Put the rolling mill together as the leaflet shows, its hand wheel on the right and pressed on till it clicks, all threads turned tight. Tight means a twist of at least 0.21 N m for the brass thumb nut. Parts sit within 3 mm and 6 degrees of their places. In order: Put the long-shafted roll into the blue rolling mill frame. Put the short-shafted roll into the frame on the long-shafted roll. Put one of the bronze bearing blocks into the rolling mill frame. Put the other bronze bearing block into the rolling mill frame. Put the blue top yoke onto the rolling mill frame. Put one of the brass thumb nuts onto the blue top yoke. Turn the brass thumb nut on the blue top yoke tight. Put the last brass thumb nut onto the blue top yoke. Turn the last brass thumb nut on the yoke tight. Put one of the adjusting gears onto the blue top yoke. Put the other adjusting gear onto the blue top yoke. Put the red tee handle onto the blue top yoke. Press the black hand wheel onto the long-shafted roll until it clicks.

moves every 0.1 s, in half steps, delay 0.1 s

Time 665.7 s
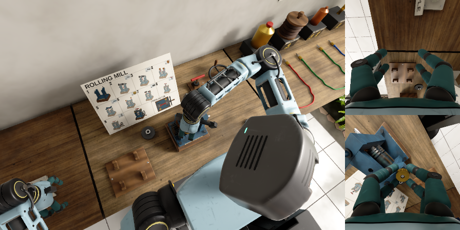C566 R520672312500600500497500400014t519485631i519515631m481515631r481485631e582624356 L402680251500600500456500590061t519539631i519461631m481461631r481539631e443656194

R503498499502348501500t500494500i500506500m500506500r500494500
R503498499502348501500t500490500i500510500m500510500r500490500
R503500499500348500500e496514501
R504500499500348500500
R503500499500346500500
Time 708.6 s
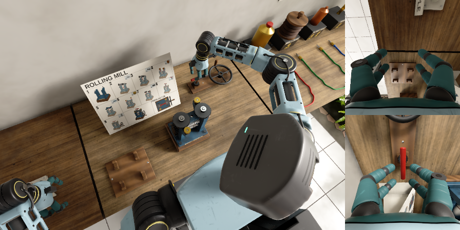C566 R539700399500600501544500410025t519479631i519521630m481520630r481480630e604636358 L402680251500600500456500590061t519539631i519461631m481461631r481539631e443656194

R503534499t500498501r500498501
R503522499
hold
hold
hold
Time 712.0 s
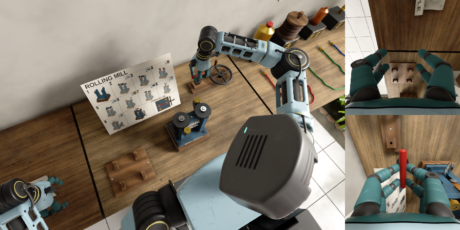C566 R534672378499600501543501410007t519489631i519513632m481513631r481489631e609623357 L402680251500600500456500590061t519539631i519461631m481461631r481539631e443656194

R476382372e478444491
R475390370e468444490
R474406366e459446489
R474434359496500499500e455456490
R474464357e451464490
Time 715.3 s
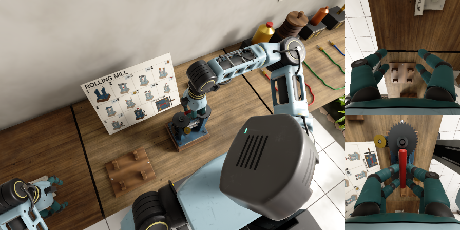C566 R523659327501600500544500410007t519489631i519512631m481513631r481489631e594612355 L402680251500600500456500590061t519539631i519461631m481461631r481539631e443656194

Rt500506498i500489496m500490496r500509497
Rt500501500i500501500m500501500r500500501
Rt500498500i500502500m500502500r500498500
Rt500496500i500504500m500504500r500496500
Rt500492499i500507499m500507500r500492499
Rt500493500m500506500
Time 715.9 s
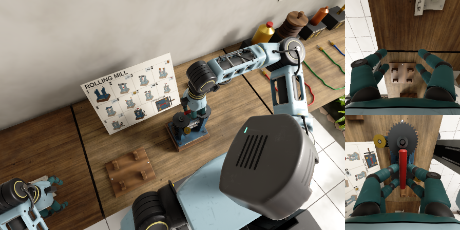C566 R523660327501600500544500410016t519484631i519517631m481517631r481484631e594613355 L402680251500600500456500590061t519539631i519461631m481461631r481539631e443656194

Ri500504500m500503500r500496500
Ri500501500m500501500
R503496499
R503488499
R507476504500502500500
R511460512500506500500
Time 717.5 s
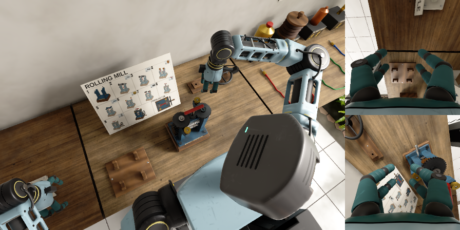C566 R545664362500600499486499401030t519477631i519523631m481523631r481477631e621620353 L402680251500600500456500590061t519539631i519461631m481461631r481539631e443656194

R582586625503562499500
R582588625503564499500
R582588625503564499500
R582586623503564499500e511526497
R582586623504562499500
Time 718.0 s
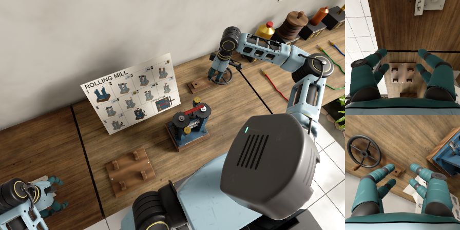C566 R560682387500600498445498416030t519477631i519523631m481523631r481477631e628628351 L402680251500600500456500590061t519539631i519461631m481461631r481539631e443656194

R580584624504562499500
R577580619504560499500
R570574609504554499500
R558562588504544499500
R542546564504532499500
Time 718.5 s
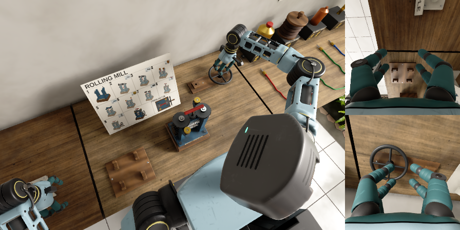C566 R576698411500600498416499445030t519477631i519523631m481523631r481477631e623634354 L402680251500600500456500590061t519539631i519461631m481461631r481539631e443656194

R527528540503522499500
R515514519
R506504508503504499500
hold
hold
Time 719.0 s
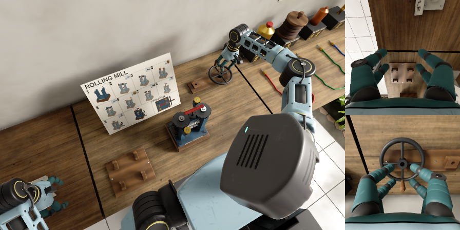C566 R580703418500600499410500456030t519477631i519523631m481523631r481477631e620636355 L402680251500600500456500590061t519539631i519461631m481461631r481539631e443656194

R501500498
hold
hold
R501500498
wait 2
R501514498
R501530498
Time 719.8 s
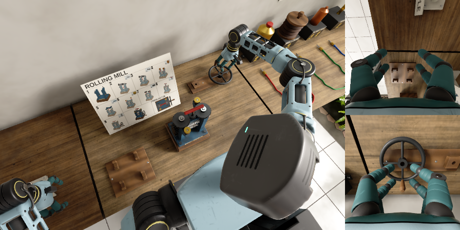C566 R580703418500600500410500456030t519477631i519523631m481523631r481477631e620636355 L402680251500600500456500590061t519539631i519461631m481461631r481539631e443656194

R501556498502502501500
R501572498e486526506
R501578498e484526503
R501572498e482526505
R501554498e487518500
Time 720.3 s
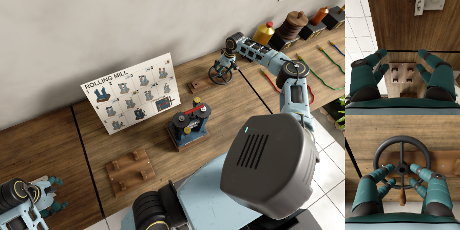C566 R580717418500600500410500457030t519477631i519523631m481523631r481477631e618641355 L402680251500600500456500590061t519539631i519461631m481461631r481539631e443656194

R503536499
hold
hold
hold
Rt500505500i500495500m500495500r500505500
R501500498
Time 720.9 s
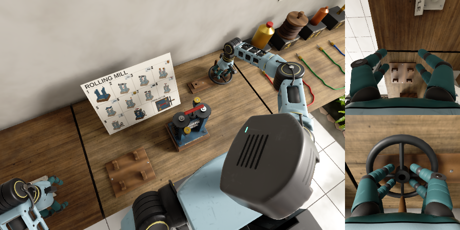C566 R580721418500600500410500457030t519477631i519523631m481523631r481477631e617642356 L402680251500600500456500590061t519539631i519461631m481461631r481539631e443656194

Rt500505500i500495500m500495500r500505500
Rt500505500i500495500m500495500r500505500
Rt500505500i500495500m500495500r500505500
Rt500505500i500495500m500495500r500505500
Rt500505500i500495500m500495500r500505500
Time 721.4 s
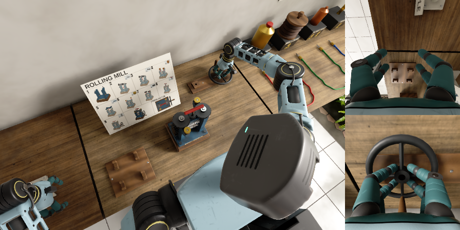C566 R580721418500600500410500457014t519485631i519516631m481515631r481485631e617642356 L402680251500600500456500590061t519539631i519461631m481461631r481539631e443656194

Rt500500499i500495500m500495500r500505500
Ri500495500m500495500r500500499
Rt500508497i500490496m500490496r500510496
Rt500521491i500474485m500475485r500528485
Rt500526487i500467478m500468478r500536477
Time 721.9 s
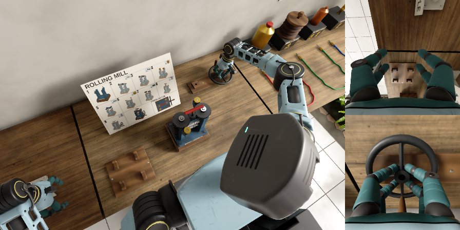C566 R580721418500600500410500457008t519487631i519511631m481510631r481488631e617642356 L402680251500600500456500590061t519539631i519461631m481461631r481539631e443656194

Ri500468478m500469478r500533478
Ri500467477m500468478r500533477
Rt499522487i500467476m500468477r500534476
Ri500466475m500467476r500535475
Rt499523486m500466475
Ri500465474m500466474r500536473
Rt499524486i500464473m500465474r500537473
Rt499524485i500463472m500465472r500537471
Rt499525485i500463471m500464472r500538471
R501492498m500463471r500538470
Rt499526484i500462469m500463470r500539469
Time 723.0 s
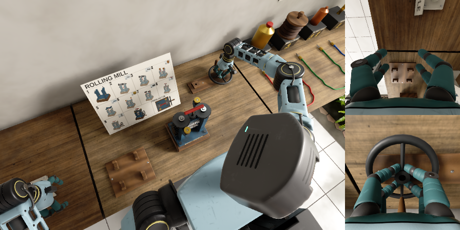C566 R580722418500600500410500457001t520491629i519509630m481508630r481490630e617642356 L403680251500600500456500590061t519539631i519461631m481461631r481539631e443656194

Rt499526483i500461468m500462469r500540468
Rt499528482i500459465m500460466r500541465
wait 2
R501490496m500461466
R501484496
R501472496
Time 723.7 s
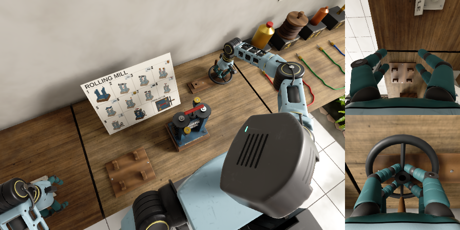C566 R580721418500600500410500457001t520492629i519509630m481508630r481491630e617642355 L403680251500600500456500590061t519539631i519461631m481461631r481539631e443656194

R501462496
R499446491496504499500
R497438484492508498500
R492438466479522493500
R486446445465536491500
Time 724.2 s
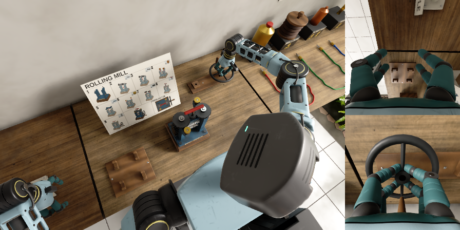C566 R579713417501600498409500459001t520492629i519509630m481508630r481491630e619639355 L403680251500600500456500590061t519539631i519461631m481461631r481539631e443656194

R480460420447552487500
R476472398435566487500
R473484382423574492500
R473488374416580500500e496530499
R475492370415582510500e528536490
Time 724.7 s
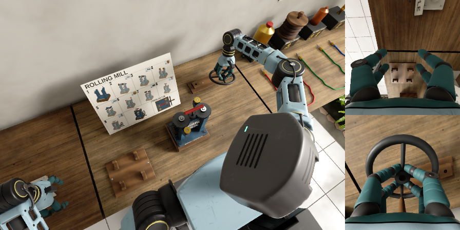C566 R575707399499591459400498499001t520492629i519509630m481508630r481491630e614641356 L402680251500600500456500590061t519539631i519461631m481461631r481539631e443656194

R477492371416582519500e565540473
R477494369419580529500e593540459
R480494367421580538500e614538438
R480494365426582548500e626530421
R480492367432580554500t498527483r500541464
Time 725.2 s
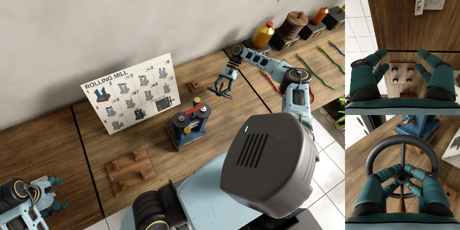C566 R568706371453553429416497554001t520492629i519509630m481508630r481491630e633648347 L403680251500600500456500590061t519539631i519461631m481461631r481539631e443656194

R484492392447568546500e599524414
R488492419461550538500e571532422
R492494441474538529500e553544427
R493496449479532525500e543550426
R496498455483528522500e537550426
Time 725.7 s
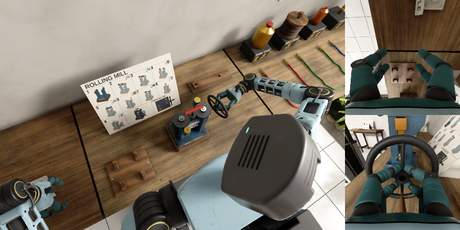C566 R564704353417513445445499583001t519492629i519509630m481508630r481491630e648655331 L403680251500600500456500590061t519539631i519461631m481461631r481539631e443656194

R498498460486524518500e528546431
R500498473491518514500e518532451
hold
R500496494
hold
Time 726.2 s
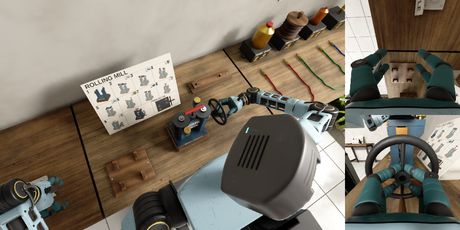C566 R563704347410501457457500590001t519492629i519509630m481508630r481491630e652661322 L403680251500600500456500590061t519539631i519461631m481461631r481539631e443656194

hold
hold
hold
hold
R503500499
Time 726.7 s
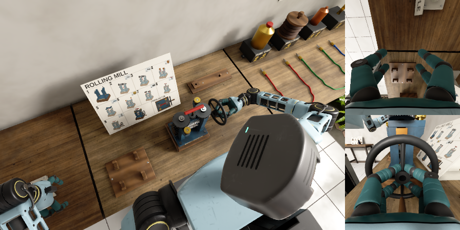C566 R563704347410500457457500590001t519492629i519509630m481508630r481491630e652661322 L403680251500600500456500590061t519539631i519461631m481461631r481539631e443656194

hold
hold
R501498498
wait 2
R490496493
R480496485502502501500e500514487
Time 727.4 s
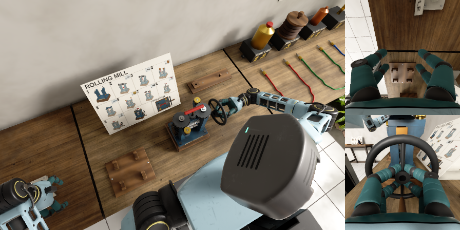C566 R563704347410500457457500590001t519492629i519509630m481508630r481491630e652661322 L403680251500600500456500590061t519539631i519461631m481461631r481539631e443656194

R467494479504504501500e500522481
R463496478e499526477
R463494478504502501500e495526482
R466496481e494524486
R473496485e494522487
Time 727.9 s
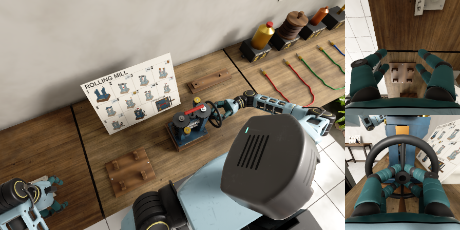C566 R555704343409501458458498591001t519492629i519509630m481508630r481491630e652666318 L402680251500600500456500590061t519539631i519461631m481461631r481539631e443656194

R479498487e495518488
R486498491
R494498494
hold
hold
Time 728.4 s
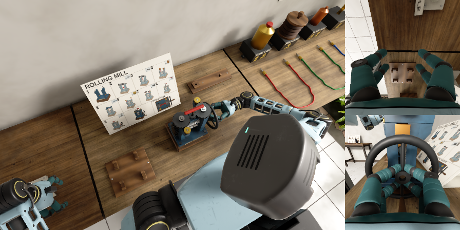C566 R552704341409501458458498591001t519492629i519509630m481508630r481491630e651669317 L402680251500600500456500590061t519539631i519461631m481461631r481539631e443656194

R497498495
R494498494e499510491
R486498491e495516488
R483498488e494520486
R479498487e492520487
R475498486e492520487
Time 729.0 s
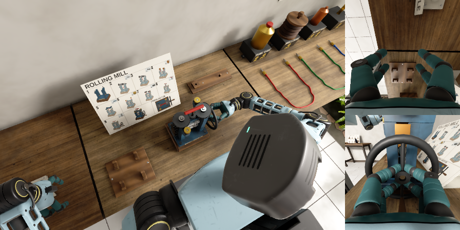C566 R551704341409501459459498591000t519492629i519509630m481508629r481491630e650671315 L403679251500600500456500590061t519539631i519461631m481461631r481539631e443656194

Re492520487
R477498486t499527481i500460466r500540466
Re492520487
hold
R487498489e493518483
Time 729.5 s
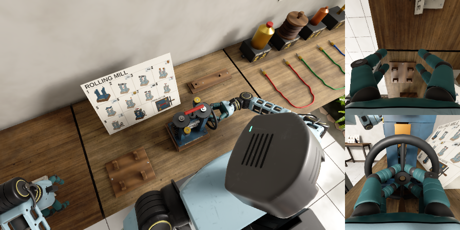C566 R551704341409500459459497591000t520492628i519508629m481507629r481491629e649674313 L403679251500600500456500590061t519539631i519461631m481461631r481539631e443656194

R492498493e494514486
R497498495e497510489
R501498496
R501498498
hold
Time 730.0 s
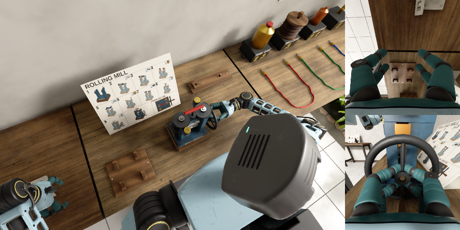C566 R551704341409501458458497591000t520493628i519508629m481507629r481491629e649675311 L402680251500600500455500590061t519539631i519461631m481461631r481539631e443656194

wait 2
R503498499
R504498499
R508498501
R510498501
hold
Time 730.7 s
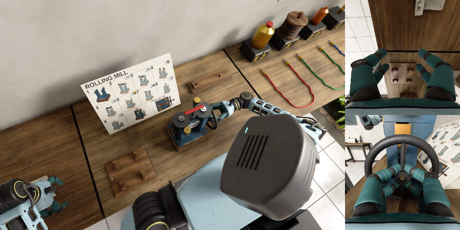C566 R551704341409501458458497591000t520492628i519508629m481507629r481491629e649675311 L402680251500600500456500590061t519539631i519461631m481461631r481539631e443656194

hold
hold
R504500499t499515492i500477486m500477486r500523486
R501500498t500499500i500499500m500501500r500501500
R502498501t500498500i500502500m500502500r500498500
R508498502t500496500i500504500m500504500r500496500
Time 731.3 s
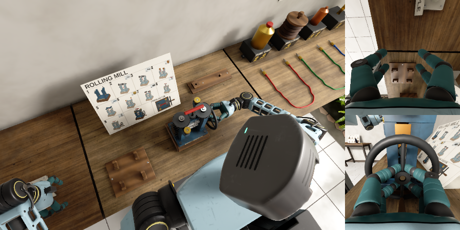C566 R551704341409501458458497591003t520491629i519510630m481509629r481490630e649675311 L403680251500600500456500590061t519539631i519461631m481461631r481539631e443656194

R520498509t499490501i500510500m500510501r500490500e504498493
R539498517t499487502i500512501m500513501r500488501e504500487
R559494525t499488502i500510501m500513501r500488501e508494488
R570488531500500500500t499495501i500505500m500506500r500495500e511494487
R573468534t499500500i500501500m500501500r500499500e511494485
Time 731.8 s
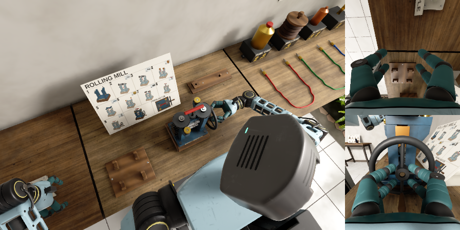C566 R557703344409501459459498591029t519477631i519522631m481522631r481477631e650674309 L402680251500600500456500590061t519539631i519461631m481461631r481539631e443656194

R567448532e511496478
R555420526t500501500e515488480
R544400519e513490479
R534392513e514488483
R526398510
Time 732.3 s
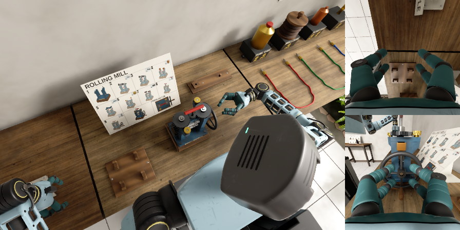C566 R569690350409501459459498591028t518478631i519522631m481522630r481478631e653672305 L402680251500600500456500590061t519539631i519461631m481461631r481539631e443656194

R517420506
R511442504e501498496
hold
R504484501
R503494499
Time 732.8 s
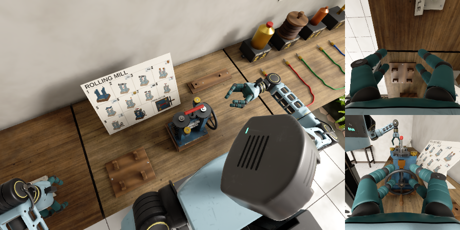C566 R572677351409501459459498591028t518478631i519522631m481522630r481478631e653671304 L402680251500600500456500590061t519539631i519461631m481461631r481539631e443656194

hold
hold
hold
hold
hold
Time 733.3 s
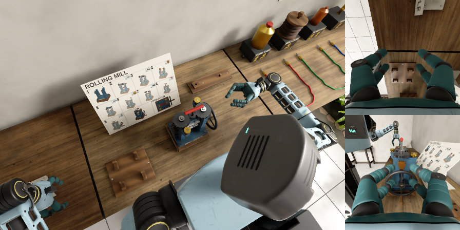C566 R572676351409501459459498591028t518478631i519522631m481522630r481478631e653672304 L403680251500600500456500590061t519539631i519461631m481461631r481539631e443656194

hold
hold
hold
hold
hold
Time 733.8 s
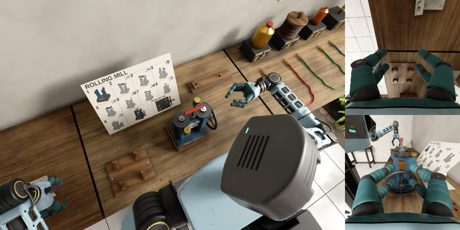C566 R572676351409501459458498591028t518478631i519522631m481522630r481478631e653672304 L403680251500600500456500590061t519539631i519461631m481461631r481539631e443656194

done
